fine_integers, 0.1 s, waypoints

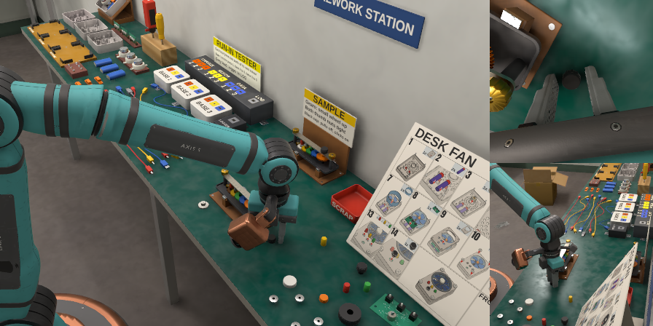R 536 -395 814, 0 0 -100, 50 -87 -1, 34. Camera -124 -869 1639, 61 52 -60, 64 -76 0
53609,-39511,81420,-30313,-8049,15,3351

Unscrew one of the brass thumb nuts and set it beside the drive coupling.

53637,-39517,82367,-30310,-8197,-18,3351
